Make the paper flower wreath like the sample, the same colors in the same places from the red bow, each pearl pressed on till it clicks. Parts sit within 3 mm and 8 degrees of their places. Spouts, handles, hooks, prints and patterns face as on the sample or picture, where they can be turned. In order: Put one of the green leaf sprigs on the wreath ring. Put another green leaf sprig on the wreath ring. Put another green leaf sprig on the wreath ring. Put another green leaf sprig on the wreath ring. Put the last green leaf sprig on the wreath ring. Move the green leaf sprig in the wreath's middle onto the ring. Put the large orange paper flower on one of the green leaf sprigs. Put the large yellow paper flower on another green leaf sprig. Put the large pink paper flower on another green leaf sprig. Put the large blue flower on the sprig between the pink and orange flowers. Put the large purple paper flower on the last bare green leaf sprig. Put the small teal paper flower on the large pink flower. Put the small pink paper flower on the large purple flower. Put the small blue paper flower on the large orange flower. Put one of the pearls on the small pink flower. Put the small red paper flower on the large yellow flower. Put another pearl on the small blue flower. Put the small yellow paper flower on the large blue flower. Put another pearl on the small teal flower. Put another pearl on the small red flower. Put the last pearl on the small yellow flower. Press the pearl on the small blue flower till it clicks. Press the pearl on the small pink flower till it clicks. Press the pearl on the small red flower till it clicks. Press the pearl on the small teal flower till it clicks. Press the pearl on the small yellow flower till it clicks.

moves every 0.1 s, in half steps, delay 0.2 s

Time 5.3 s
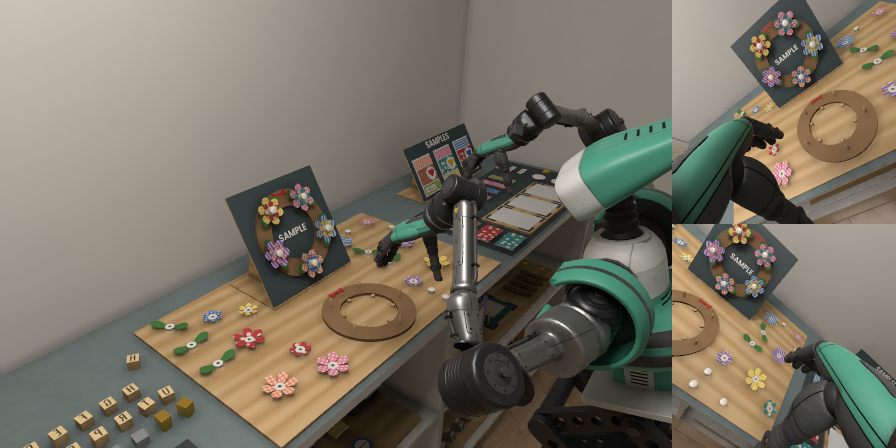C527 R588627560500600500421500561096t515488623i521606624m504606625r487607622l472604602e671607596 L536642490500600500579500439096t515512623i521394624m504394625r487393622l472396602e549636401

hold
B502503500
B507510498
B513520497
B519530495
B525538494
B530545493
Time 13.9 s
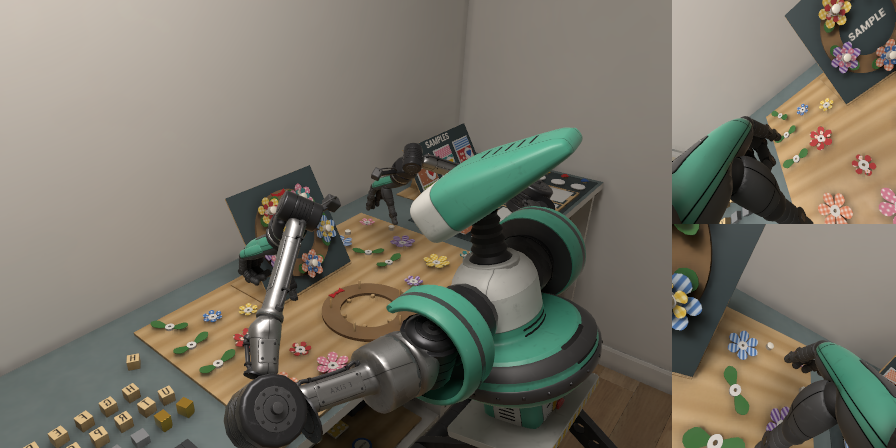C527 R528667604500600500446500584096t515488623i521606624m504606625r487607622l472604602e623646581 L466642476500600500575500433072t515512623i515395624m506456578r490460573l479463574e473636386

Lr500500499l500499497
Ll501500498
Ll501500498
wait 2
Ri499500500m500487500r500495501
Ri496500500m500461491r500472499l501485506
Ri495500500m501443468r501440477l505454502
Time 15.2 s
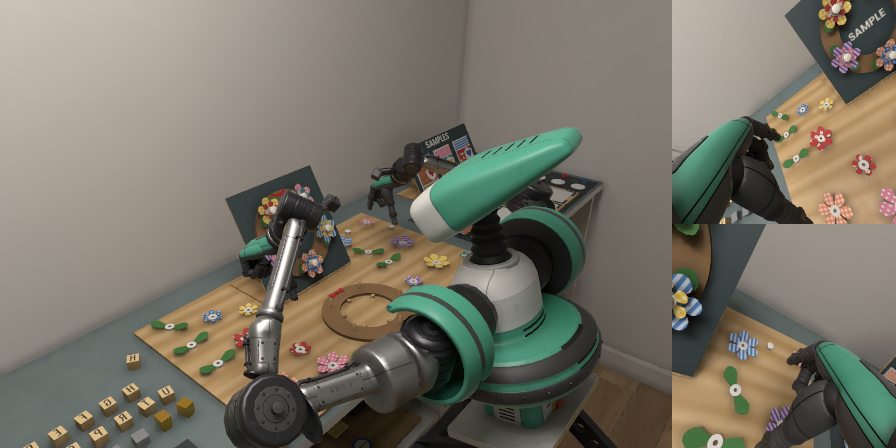C527 R528667604500600500446500584072t515488623i515605624m506544582r490540580l478540584e623646581 L466642476500600500575500433072t515512623i515395624m506456575r490460566l479461560e473636386

Rl500501497
Rm500500499r500500499
Rl501500498
Rl501500499
R500500500t500504501i500491502 L500502500t500496501i500509502
R499506498500502500500t500509502i500485502 L493508501t500491502i500515502
R496514498500506500500t500511501i500484497 L486516501500502500500t500489501i500516497
R494524499500512500500t500512500i500488493 L475530505500506500500t500488500i500512493
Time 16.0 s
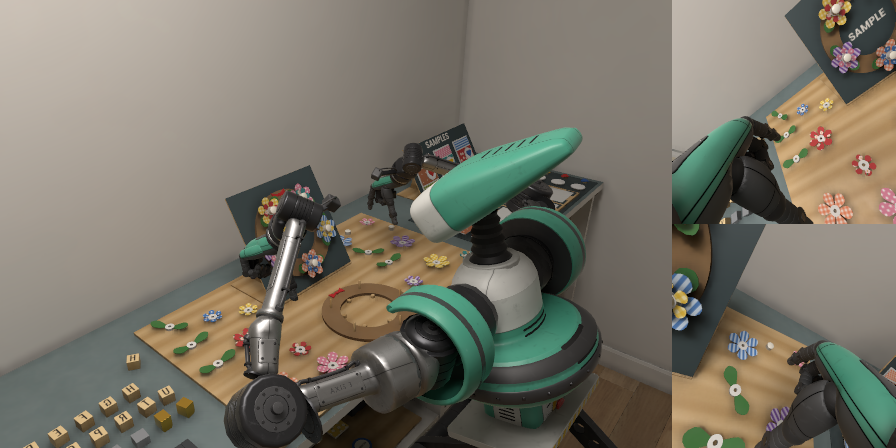C527 R528667604500600500446500584070t515488623i515604624m506544574r490540566l479539560e623646581 L466642476500600500575500433070t515512623i515396624m506456575r490460566l479461560e473636386

R492536499500516500500t500510496i500490486 L462546508500508500500t500490496i500510486
R487548500500522500500t500510491i501489486 L451560509501510502500t500490491i501511486
R486556501501526502500t500513483i501490489 L442570511501510502500t500487483i501510489
R486560501503528500500i501490495 L438574512501512502500i501510495
R487556500502526499500t501511490i501498499 L435578512501514502500t501489490i500502499
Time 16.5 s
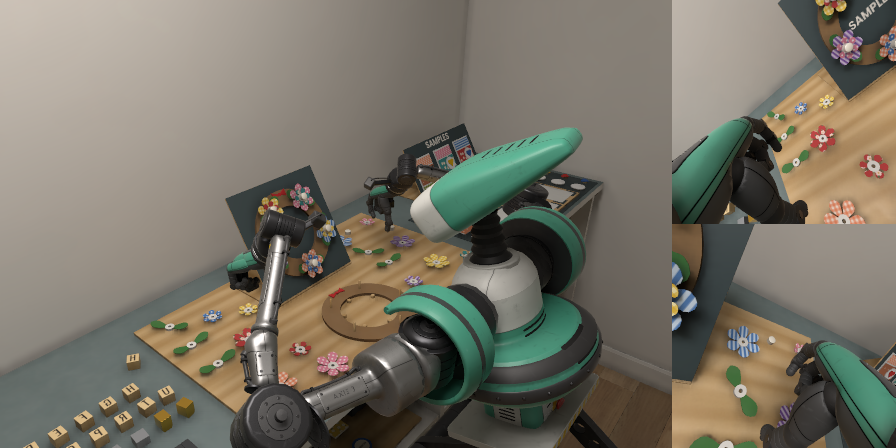C527 R526675604500600500457500590040t516506621i515580612m506544574r490540566l479539560e620648581 L457652478500600500570500429041t516494621i515420612m506456575r490460566l479461560e475639382

R489548499500522500500t501508497i500498500 L435578512501514502500t501492497i500502500
R492536499501518502500t500501500i500498500m500500499r500500499l500500499 L436578511503512503500t500499500i500502500m500500498r500500499l500500499
R494524499501512502500t500501500m500499500r500500501l500500499 L439578511504512502500t500499500m500500499r500500499l500499500
R497512500500506500500t500502499l500501500 L445574511503512500500t500498499r500499500l500500501
Rt501504499m500500501r500500501l500500501 L455564508501510502500t501496499r500500501l500500501
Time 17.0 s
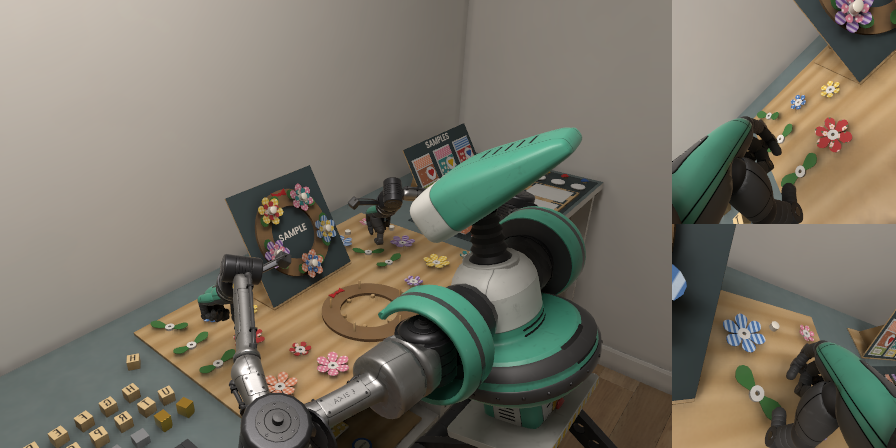C527 R523690604499600501479499598022t516520607i517571608m506544574r490540565l479539559e614654582 L438676482499600501560501420023t516480607i517429608m506456574r490460566l479461559e476643381

Rt500500499i500499500l501500500 L469550507501506502500t500500499i500501500
R502500499t500500499i500498500m500500498r500500498l500500499 L483532504501504502500t500500499i500502500m500500499r500500498l500500498
Rt500501500i500501500m501500500r500500499l501500500 L491518502t500499500i500501500m500500501r500500499l501500500
Ri500499499m500500499l500500499 L497508500501502502500i500501499m500500499r500500499l500500499
Ri500501500m500500501r500500501l500500501 Li500499500m500500501r500500501l500500501
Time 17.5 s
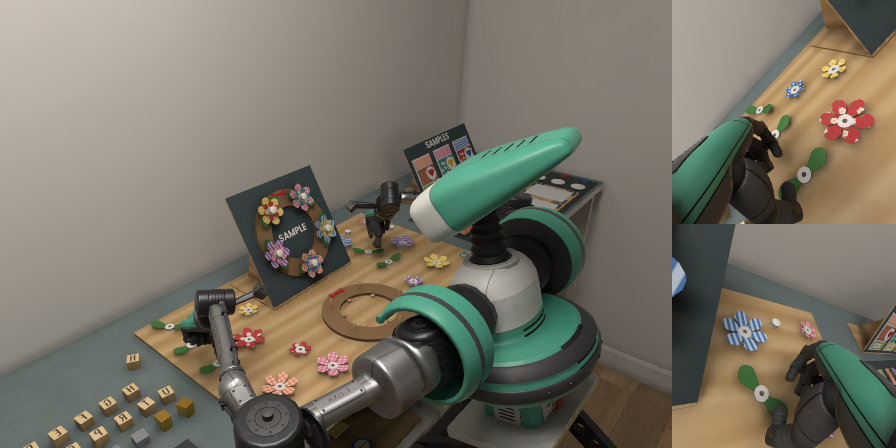C527 R522691604500600501481499598020t517522606i517569608m506544574r490540566l479539559e613655582 L429689484499600502555502416020t517478606i517431608m506456574r490460566l478461560e474645383

hold
hold
R497502500
R494504499
R494506499
R494506499 L500500500
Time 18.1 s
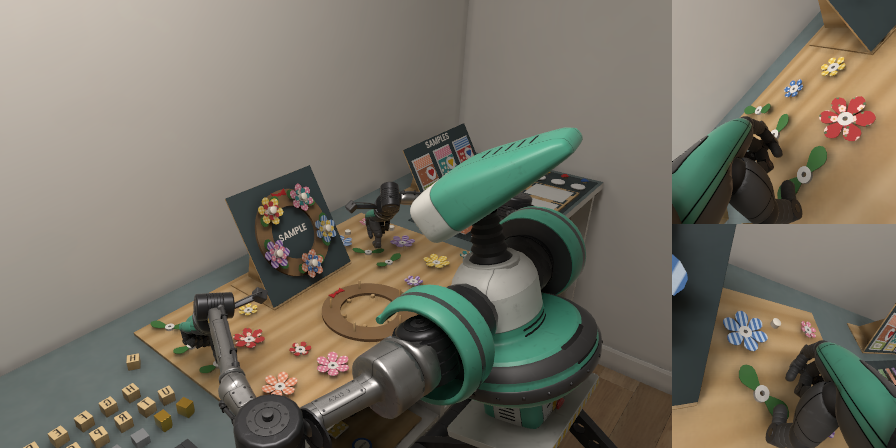C527 R522691604500600501481499598018t517524606i517570608m506543574r490540566l478539560e613655582 L429690484499600502554502416018t517476606i517430608m506456574r490460566l478461560e474646383

R494506499 L503504500
R496506498501500502500 L504508502
R496506498 L504510502
R494506499 L505510503
R494506499500498500500 L505510503
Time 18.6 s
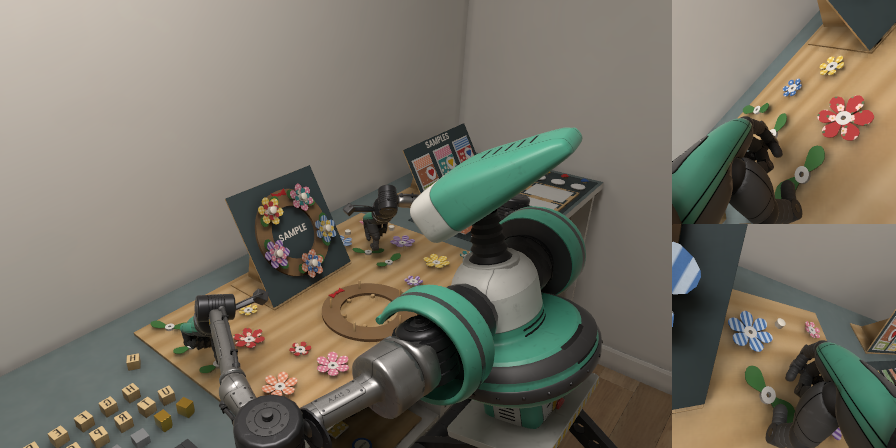C527 R521693604499600502481498598018t517524606i517570608m506543574r490540566l478539560e612656581 L429692484499600502554502416018t517476606i517430608m506456574r490460566l478461560e474646383

R494506499 L504510502500502500500
R497506500 L506510501
R497506500 L506510501
R499506498 L503510500
R500508500 L500510500
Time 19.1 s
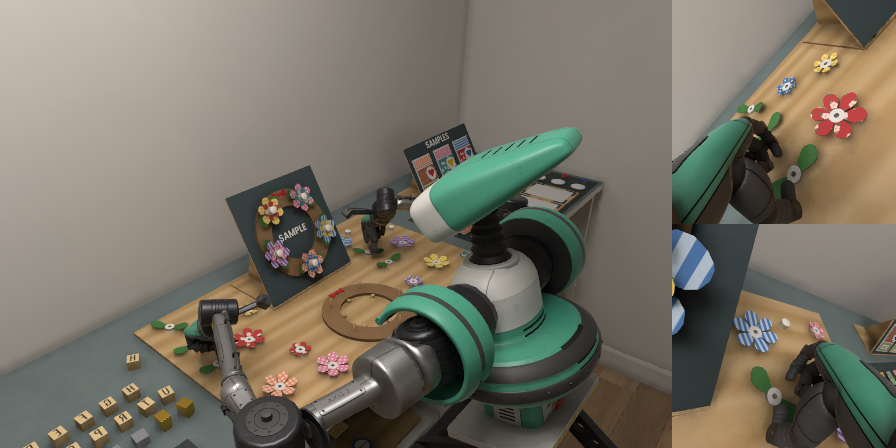C527 R519695604499600502480498598018t517524606i517570608m506543574r490540566l478539560e611656581 L431695485499600502553502415018t517476606i517430608m506456574r490460566l478461560e474646383

R500516500e503498500 L500518500
R500524500 L500526500
R500522500 L500522500
R500514500 L500514500
R502506499
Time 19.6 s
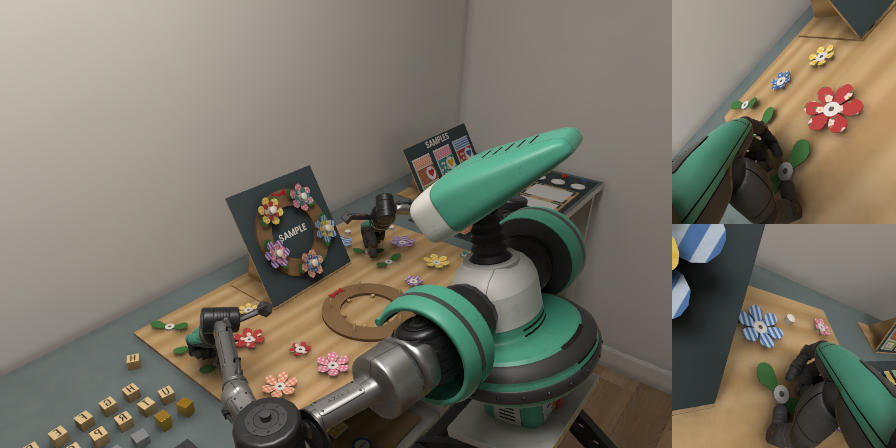C527 R519700604499600502480498598018t517524606i517570608m506543574r490540566l478539560e611657581 L431700485499600502553502415018t517476606i517430608m506456574r490460566l478461560e474647384

hold
hold
Rt500502500i500497500 Lt500497500i500503500
Rt501505500i501495500 Lt501495500i501505500
hold
Ri501495500 Li501505500
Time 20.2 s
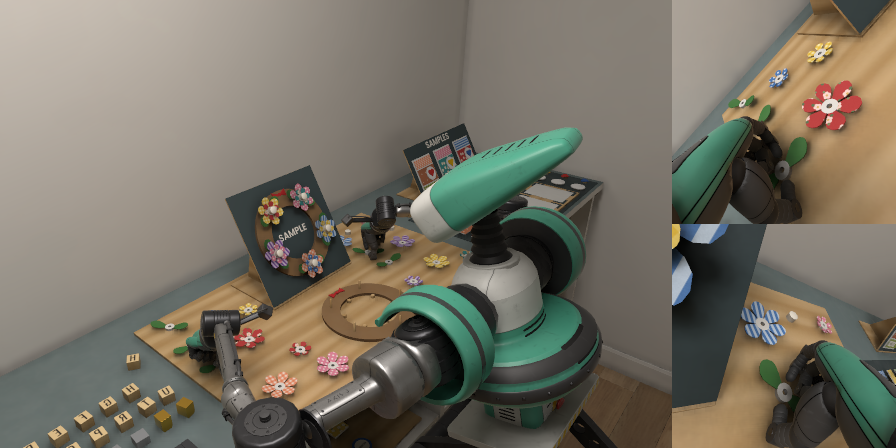C527 R519701604499600502480498598017t517524606i517569607m506543574r490540566l478539560e611657581 L431701485499600502553502415017t517475606i517432608m506456574r490460566l478461560e474647384

Ri500495500 L500500500t500498500i500505500
Rt500502500 Li500505500
Rt500502500i500495500 Lt500498500i500505500
Rt500499500i500499500 Lt500501500i500501500l501500499
Rt500499500m500500499r500500499l501500499 Lm500500498r500500499
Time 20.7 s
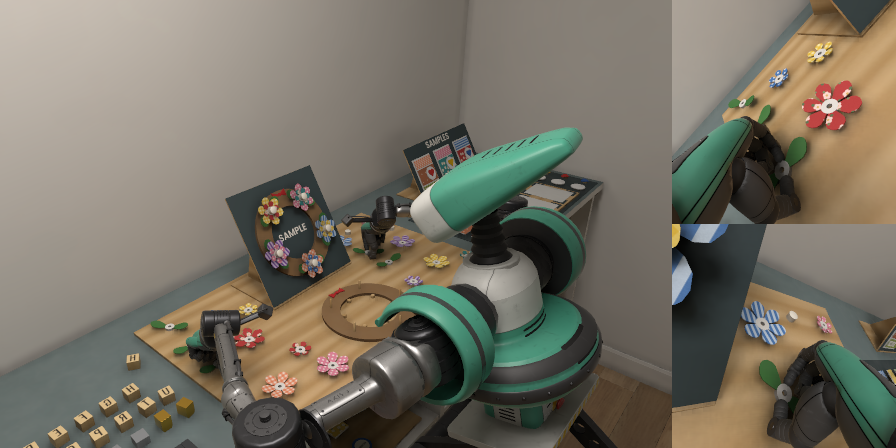C527 R519701604499600502480498598008t517529606i518562608m506543574r490540566l478539560e611657581 L431701485499600502553502415009t517471606i518439608m506456574r490460566l478461560e474647384

Rm500500498r500500498l501500498 Lr500500498l500500498
Rt500502500i500499500 Lt500498500i500501500m500500498
Rr500501498
Rm500500499l500500499 Lm500500499r500500499
R500494500 L500496500
R500484500 L500488500i500502499
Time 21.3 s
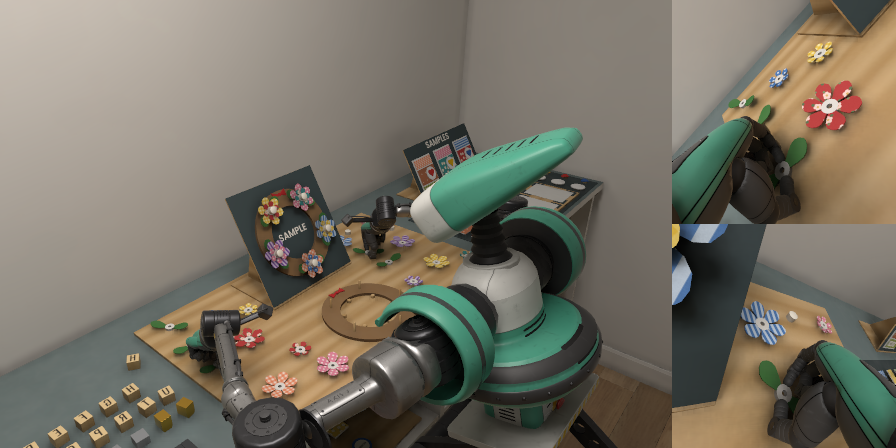C527 R519700604499600502480498598008t518530606i518562608m506543572r490540564l479539558e611657581 L431701485499600502553502415008t517470606i518439608m506456572r490460564l478461558e474647384

R498468501 L500472500
R500456500 L504458502500496500500
R502458499 L513450507500492500500
R502470499 L525450518500488500500
R500486500 L542460533498484501500
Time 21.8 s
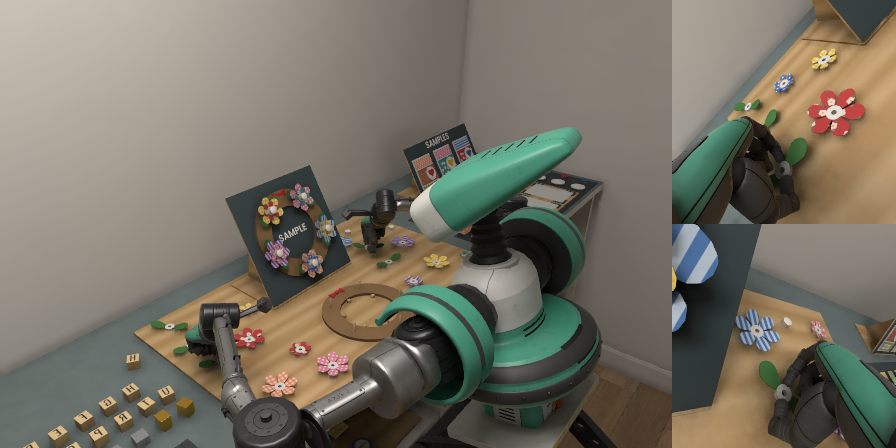C527 R519695604499600502480498598008t518530606i518562608m506543572r490541564l479539557e611656581 L431695485499600502554502416008t517470607i518439608m506456572r490460564l478461558e474646383

L559472547500482500500e478496533
L571486556500480500500
L576494559500478500500
L579498562499478498500
Ri500498499 L580500564499478498500
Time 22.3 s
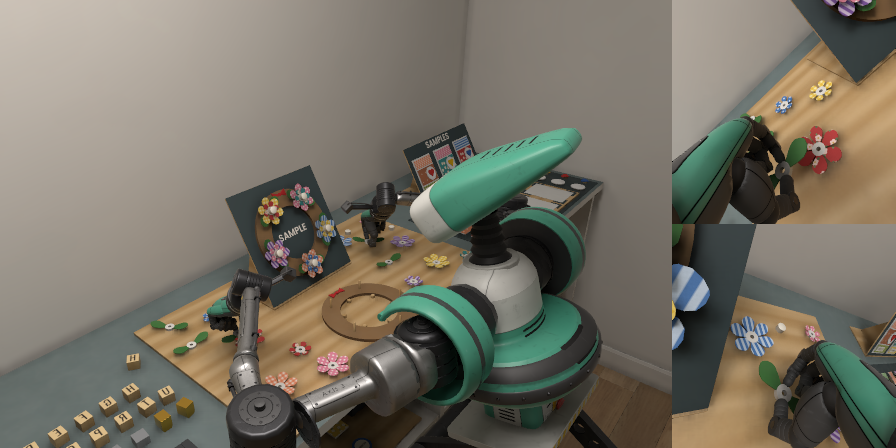C527 R519691604499600502480498598007t518530606i518562608m506543572r490541564l479539557e610655582 L446686496498600502568502427008t517470607i518439608m506456572r490460564l478461558e468647393

L580500564500478500500
L580502561500478500500e475506603
L580500561500478500500e482502610
L580500561500478500500e491504618
L578502561499478498500e502506620
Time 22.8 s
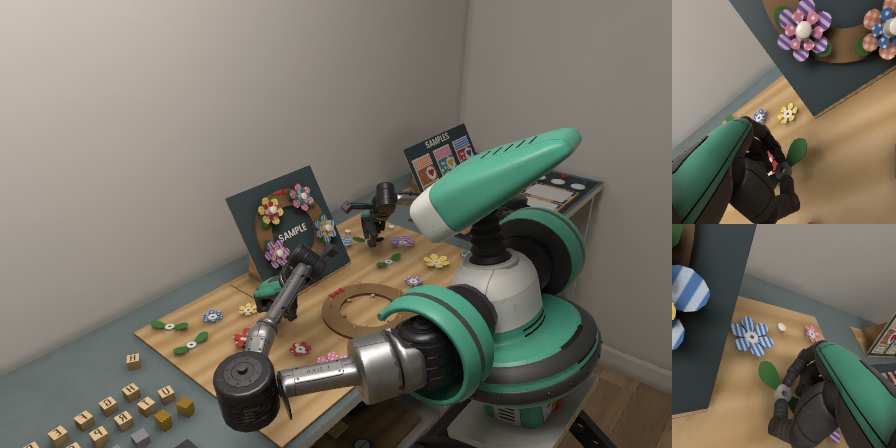C527 R519691604499600502480498598007t518530606i518561608m506543571r490541564l479539557e610655582 L468686513498600501582502442008t517470607i518439608m506456572r490460564l478461558e460649420

L572500557500480500500e513504614
L563500549500482500500e516494595
L552502538500486500500e515478573
L533500525500492500500e512472547
L520498515502496499500e507480525
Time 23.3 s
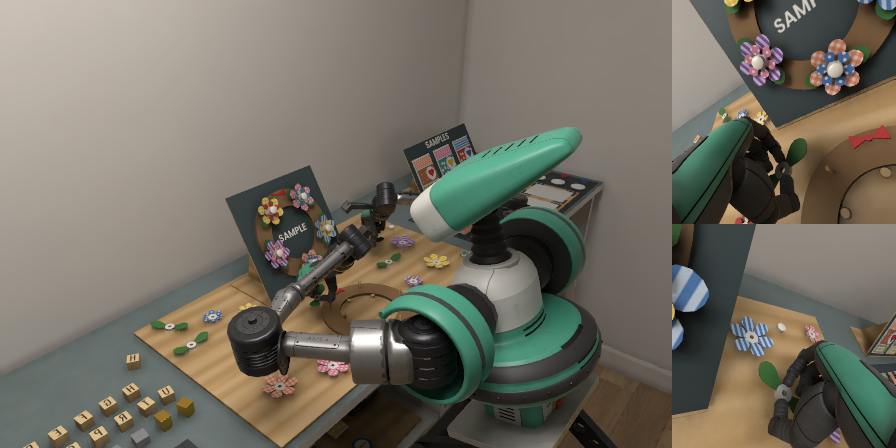C527 R519691604499600502480498598007t518530606i518561608m506543571r490541564l479539557e610655582 L486686526498600500591502458007t517470607i518439608m506456572r490460564l478461558e462649444

L509500505e503490510
hold
L500500500500500500500
hold
hold
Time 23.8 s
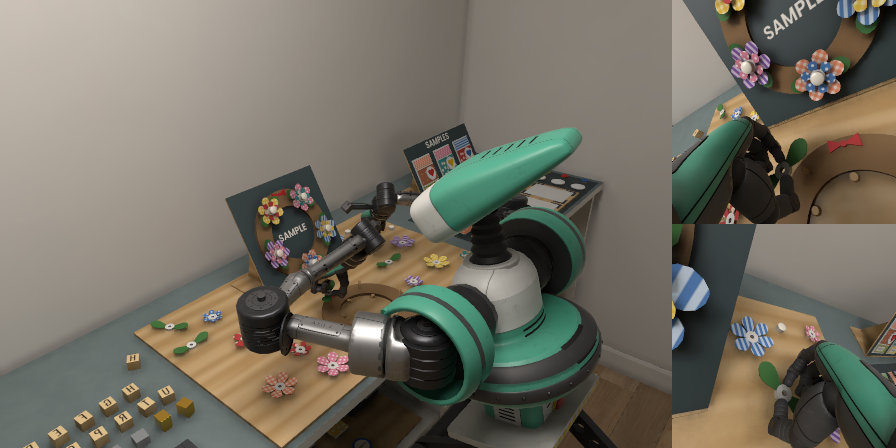C527 R519691604499600502480498598007t518530606i518561608m506543571r490541564l479539557e610655582 L491687530498600501592502462007t517470607i518439608m506456572r490460564l478461558e464645451

L502504506
L506508513e504490512
L507512515e507484518
L507512512e506488513
L505514506e504498507
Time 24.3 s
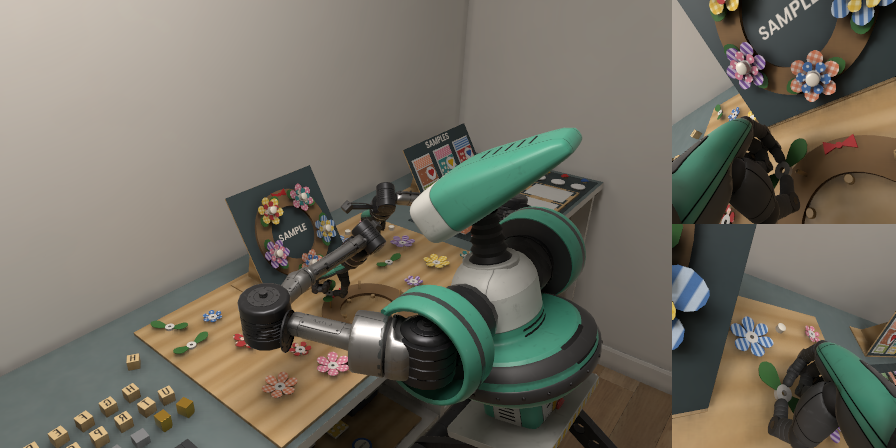C527 R519691604499600502480498598007t518530606i518561608m506543571r490541564l479539557e610655582 L492688532498600501592502462007t517470607i518439608m506456572r490460564l478461558e465644453

L503512503500500500500
L500512500i500501500
L500508500t500498500m500500503r500500503l501500502
L500508500t500495500i500504501
L502512499r500500502
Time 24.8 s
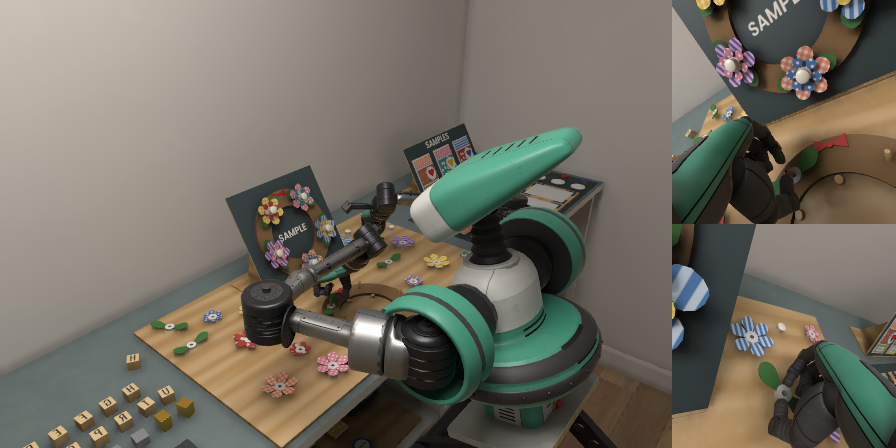C527 R519691604499600502480498598007t518530606i518561608m506543571r490541564l479539557e610655582 L493691534498600500592502462006t517470606i518441607m506456572r490460564l478461558e466643455

L502518499t500495500i500505500
L500524500i501505500
L500520500t500497500i501505499
Li500499500
Lt500501499i500501499
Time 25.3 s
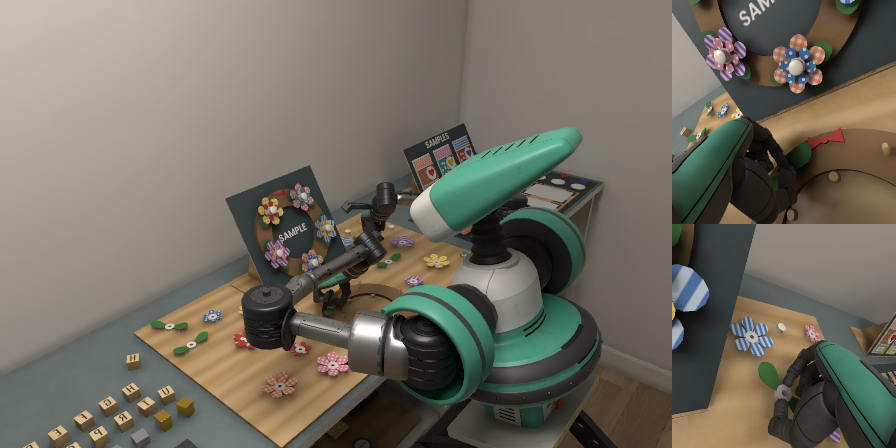C527 R519691604499600502480498598007t518530606i518561608m506543571r490541564l479539557e610655582 L493697534498600500592502462000t517463607i519447608m507456574r490460566l479461560e466646455

L499500498m500500499r500500499l500500499
Lt500501499i500503499m500500498r500500498l500500498
L500498500
Lt500502501i500498500l500500499
Lt500507501i499489500m500500501r500500501l500500501
Lt500510501i498483500
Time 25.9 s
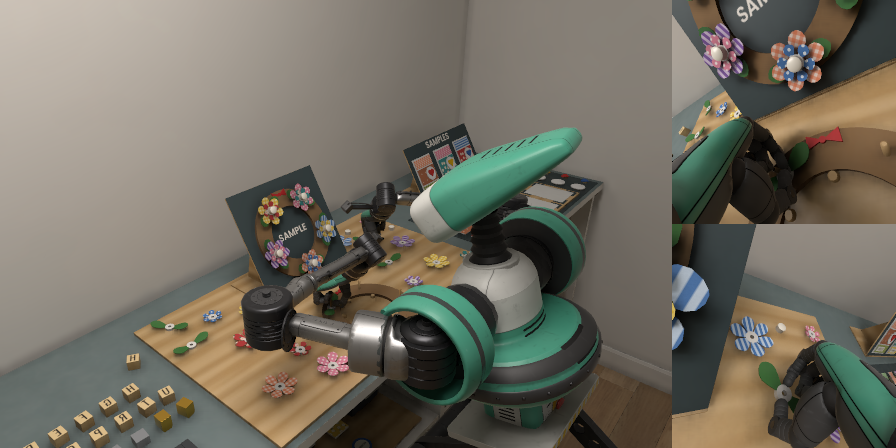C527 R519691604499600502480498598007t518530606i518561608m506543571r490541564l479539557e610655582 L493697534498600500592502462000t517464606i519448608m507456573r490460565l479461558e466646455

Lt500510500i498485500m500500502r500500502
Ri500499500 Ll500500501
L502500499
hold
hold
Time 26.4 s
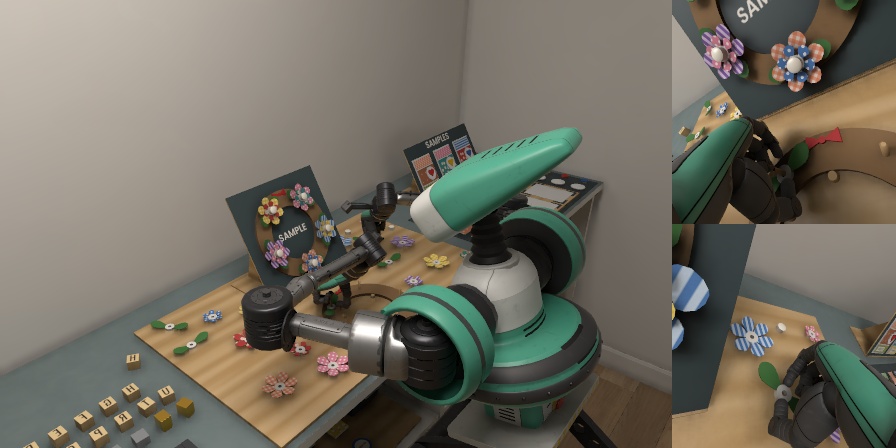C527 R519691604499600502480498598007t518530606i518561608m506543571r490541564l479539557e610655582 L493697534498600501592502462017t517476606i517430607m507456574r490460566l479461559e466646455

Rt500501499 Lt499500500
hold
hold
L500490500
Ri500498499 L500478500
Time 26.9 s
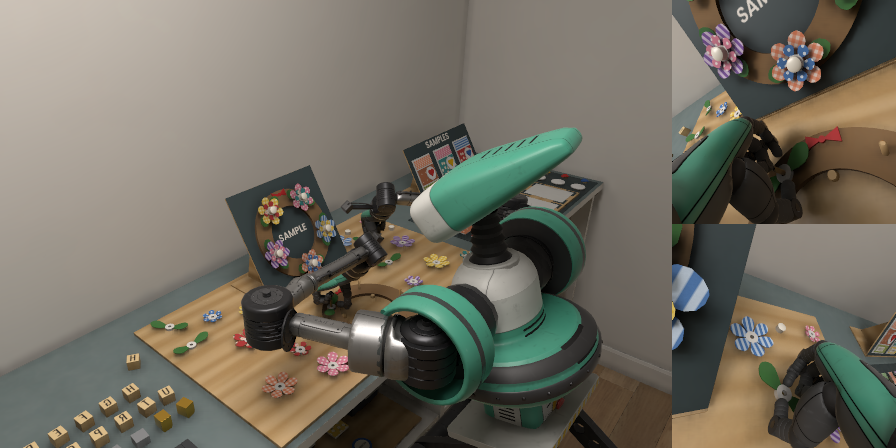C527 R519691604499600502480498598007t518530606i518561608m506543571r490541564l479539557e610655582 L493697534498600500592502462018t517476606i517430607m507456575r490460566l478461560e466646455

L500458500
L499444498500502500500
L491446495500506500500
L476458489500510500500
R499492496500498500500 L450470479500516500500e482484443
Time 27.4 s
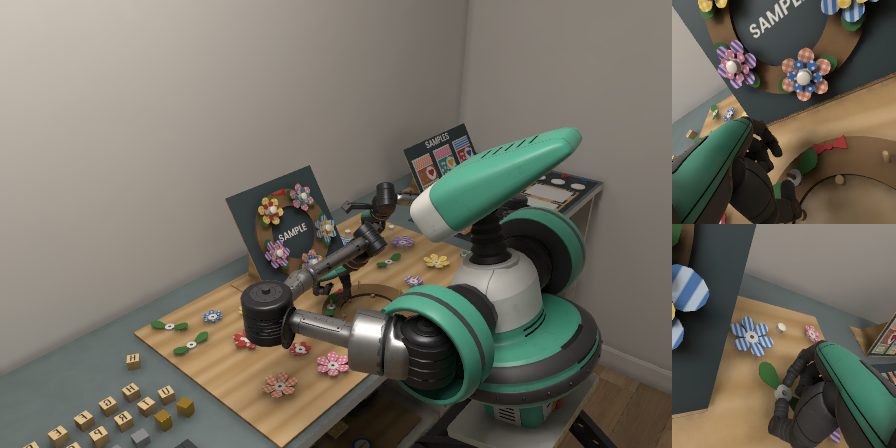C527 R519691604499600502480498598006t518530606i518561608m506543571r490541564l479539557e610655582 L492687534498600501592502461018t517476606i517430607m507456575r490460566l478461560e465642453

R498484488500496500500 L429480470500522500500e477488415
R497478471500492500500 L413490463500528500500e479496396
R495478450500488500500 L402494459500530500500
R490486428500484500500 L398498460500530500500
R488492412500480500500 L396498464500530500500
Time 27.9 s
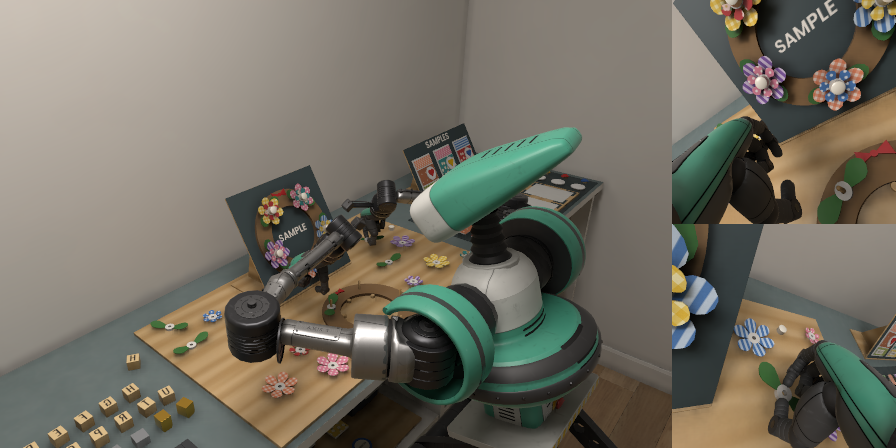C527 R519688601499600501476498597006t518530606i518561608m506543571r490541564l479539557e610654582 L477681528498600501584502446018t517476606i517430607m507456575r490460566l478461560e461640437

R489498404500478500500 L395500469500530500500
R489500401499478498500 L393500476501530502500
R489500401499478498500e472502500 L394498483501530502500
R490500405500480500500e469500500 L392500488501530502500
R491500419500482500500 L391498493501530502500
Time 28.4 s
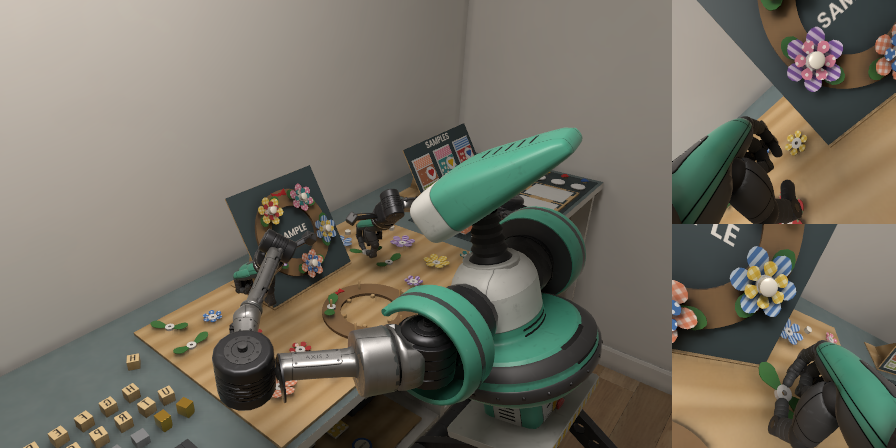C527 R516686575499600502457498590006t518530606i518561608m506543571r490541564l479539557e605655582 L446681519499600501563501422018t517476606i517430607m507456575r490460566l478461560e461643413

R492502437499486498500 L391500499501530502500e496500521
R494500458497490500500 L392502500500530500500
R497500474497494500500 L393502499500530503500
L400510501500530503500
R500500497 L406514502500528503500
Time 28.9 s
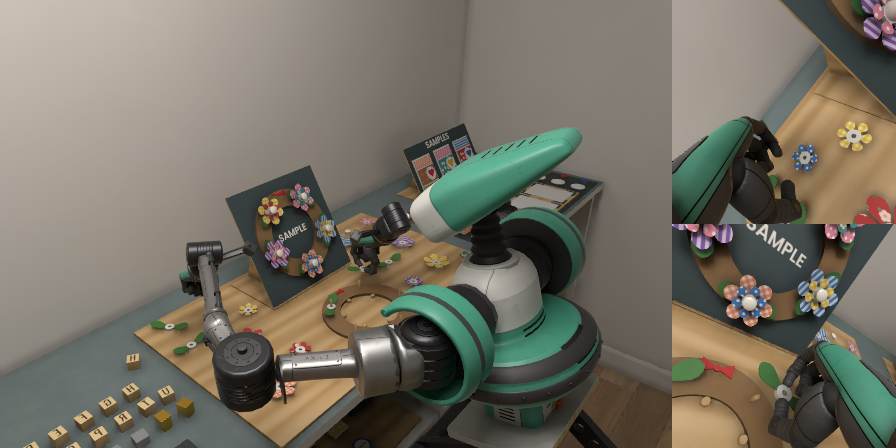C527 R513686558499600502446498584006t518530606i518560608m506543571r490541564l479539557e599656581 L419681518500600502542502409018t517476606i517430607m507456575r490460566l478461560e461644417

L423522501501524502500
L440532500500520500500
L462534500498516501500
L483528501500510503500
L494516499
